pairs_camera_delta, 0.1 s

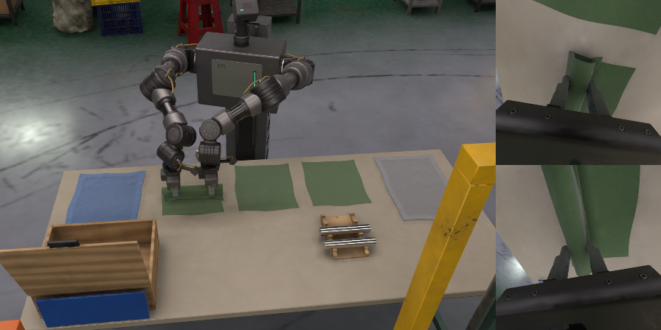R -274 93 1801, -4 63 78, 10 78 -62, 31. L -139 86 1813, -4 63 77, 10 77 -63, 31. Base. Camera 1259, 1 -78 -63

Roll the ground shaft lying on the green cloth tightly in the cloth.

R: position x=+0 y=+2 z=-5 rotation rx=-0.7 ry=+0.1 rz=-0.1 grip=-10 | L: position x=+1 y=+3 z=-6 rotation rx=-0.7 ry=-0.3 rz=-0.5 grip=-31 | base forward=+0 left=+0 turn_left=+0.0
